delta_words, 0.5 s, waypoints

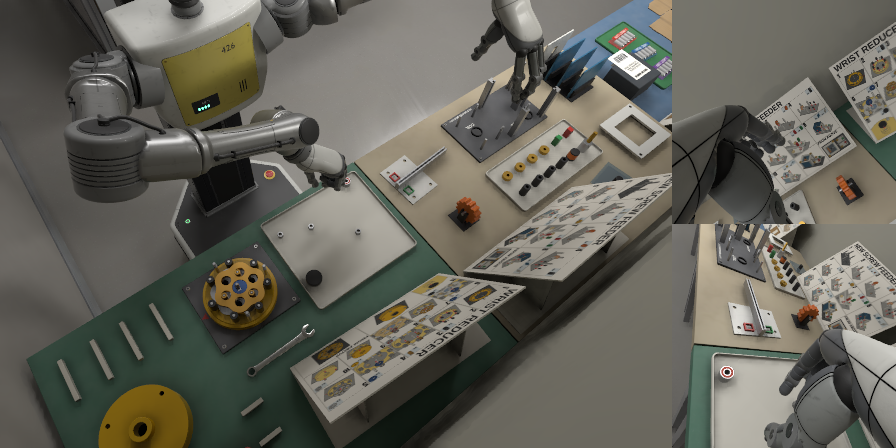R 14 909 588, 0 100 -1, 100 0 -2, 20, tips 14 25 134, 16 76 136, 7 47 80, -11 43 71. L 334 620 656, 0 100 0, -60 0 80, 104, tips 9 10 133, 25 -112 135, 7 -113 135, -11 -113 131. Base. Camera 1025, 4 88 46, 100 -4 0

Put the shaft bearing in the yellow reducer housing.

R right 44 down 9 away 49 tipaway 1 ccw 24t500500500i500500499m500500500r500500500 L right 0 tipaway 0 B500500500
